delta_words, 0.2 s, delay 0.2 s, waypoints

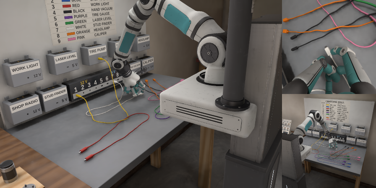R -38 496 1334, 38 84 39, -58 54 -60, 39, tips 0 28 100, 19 -7 147, 16 22 108, -16 22 108, -20 -7 147. Base. Camera 526, -2 36 93, 100 5 0

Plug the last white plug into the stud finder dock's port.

R right 4 down 16 away 4 tipaway 0 close 1t500500501i500500500m500500500r500500501l500500500 B500500500
